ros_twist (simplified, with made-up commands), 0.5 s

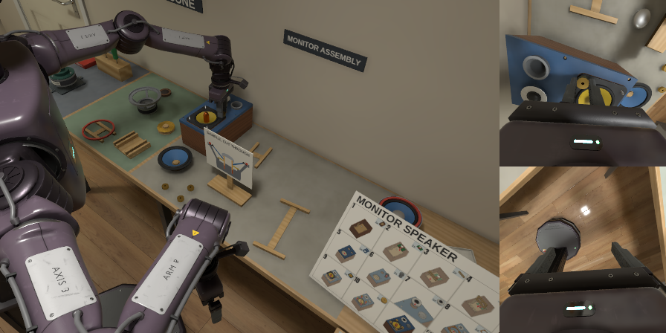R 302 -312 192, 0 0 -100, 0 -100 0, 110. L 635 351 149, 0 0 -100, -77 -63 0, 22. Base. Camera 213 -673 979, 33 62 -71, 89 -45 2

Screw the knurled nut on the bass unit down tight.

right_twist: {linear: {x: 0.000, y: 0.000, z: 0.000}, angular: {x: 0.00, y: 0.00, z: 0.00}}
right_gripper: {position: 0.110}
left_twist: {linear: {x: 0.000, y: -0.001, z: 0.000}, angular: {x: 0.01, y: 0.00, z: 0.01}}
left_gripper: {position: 0.037}
cmd_vel: {linear: {x: 0.000, y: 0.000}, angular: {z: 0.000}}
